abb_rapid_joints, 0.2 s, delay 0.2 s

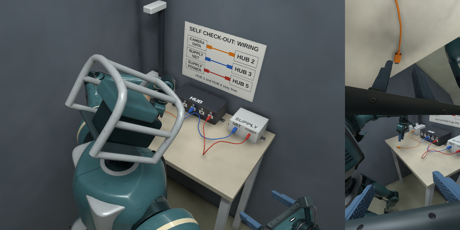R joints 21 61 8 117 -46 88 -49, 338 -226 1126, -3 92 -38, 100 6 5, 110. L joints 85 82 -85 114 -85 107 3, 315 408 951, -30 8 -95, -49 -87 9, 38. Torso joints 379. Base. Camera -103 -486 1808, 39 67 -64, 87 -49 3
T_ROB_R: MoveAbsJ [21.1,60.7,8.1,116.6,-46.0,87.6,-49.1], vmax, fine, tool0;
T_ROB_R: g_MoveTo 110.0;
T_ROB_L: MoveAbsJ [84.8,81.9,-85.4,113.8,-85.1,107.2,2.7], vmax, fine, tool0;
T_ROB_L: g_MoveTo 37.9;
Set_torso [378.9];
Set_base [0.0,0.0,0.0];

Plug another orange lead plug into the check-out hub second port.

T_ROB_R: MoveAbsJ [21.1,60.7,8.0,116.6,-46.1,87.6,-49.1], vmax, fine, tool0;
T_ROB_L: MoveAbsJ [81.6,85.7,-87.2,114.9,-87.6,107.1,-6.7], vmax, fine, tool0;
